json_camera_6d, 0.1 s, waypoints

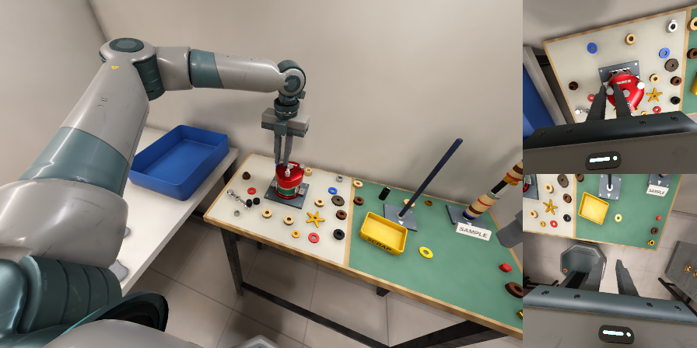R 389 99 293, 0 74 68, 93 25 -27, 29. L 68 -45 666, 0 73 68, 91 29 -31, 18. Base. Camera 1319, 0 -74 -68
{"right": {"position": [0.389, 0.099, 0.293], "rotation": [0.371, -0.627, 0.684, 0.928, 0.250, -0.274], "gripper": 0.029}, "left": {"position": [0.068, -0.045, 0.666], "rotation": [0.423, -0.615, 0.665, 0.906, 0.286, -0.312], "gripper": 0.018}, "base": [0.000, 0.000, 0.000]}

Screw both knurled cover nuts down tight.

{"right": {"position": [0.389, 0.099, 0.293], "rotation": [0.371, -0.629, 0.684, 0.929, 0.246, -0.278], "gripper": 0.029}, "left": {"position": [0.067, -0.045, 0.666], "rotation": [0.883, -0.320, 0.343, 0.469, 0.597, -0.651], "gripper": 0.000}, "base": [0.000, -0.001, 0.000]}
